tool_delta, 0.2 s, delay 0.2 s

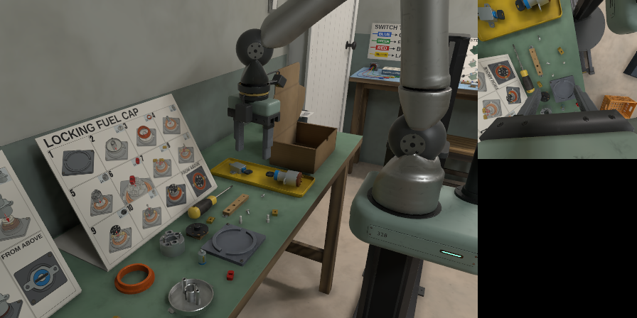R 34 326 793, 0 100 0, 78 0 -63, 66. Base. Camera 1327, 0 40 91, 100 -1 0

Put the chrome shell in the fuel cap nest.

R411520539501500505500 B500500500
